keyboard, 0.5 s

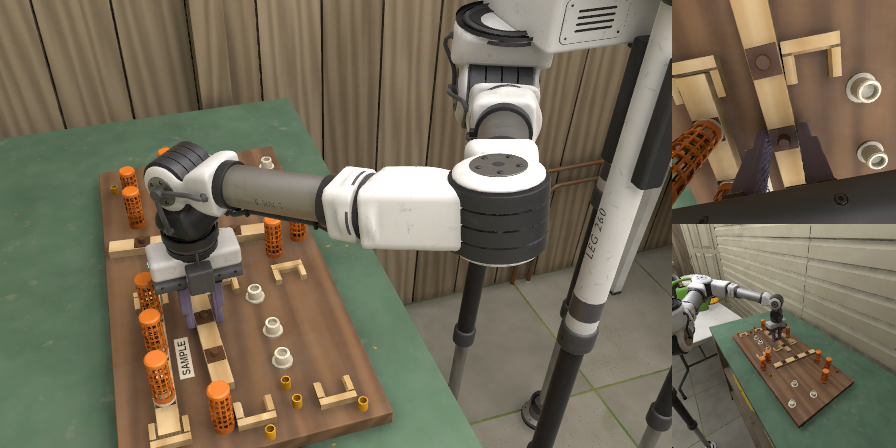R -177 660 646, 0 100 0, 94 0 35, 27. Base. Camera 702, 0 62 79, 100 0 0

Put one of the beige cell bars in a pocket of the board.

> d5 r26 s4 x8
